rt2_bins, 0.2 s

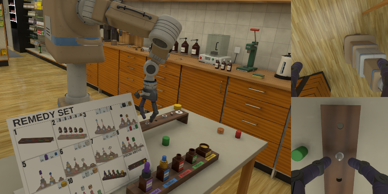R 246 -344 95, 0 -1 -100, -24 97 -1, 29, tips 0 -23 146, 0 23 146. L 344 323 418, 0 0 -100, 0 -100 0, 126, tips 0 75 146, 0 -74 147. Base. Camera -261 -1216 547, 46 82 -33, 88 -47 6

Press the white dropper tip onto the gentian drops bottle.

0 128 128 127 128 128 128 196 128 128 128 128 128 128 128 128 128 128 128 128 0 128 128 128 128 128 128 128 128 128
